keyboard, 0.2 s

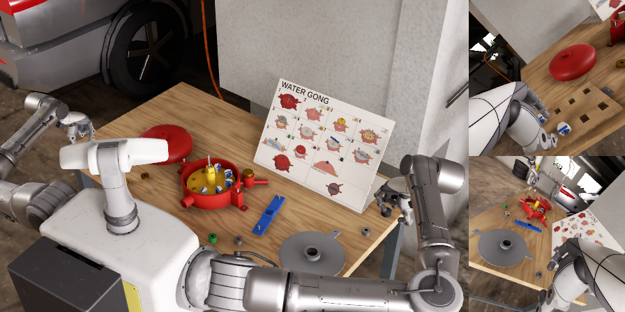R 379 1098 1115, 0 100 0, -58 0 81, 24, tips 15 23 122, 17 78 124, 7 47 80, -11 44 72. L -561 1200 1613, 0 100 0, -66 0 -75, 19, tips 15 -26 134, 16 -75 136, 7 -47 80, -11 -44 71. Base. Camera 1273, -2 62 78, 100 3 0

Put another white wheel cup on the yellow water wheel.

L> d6 f8 s5 x1
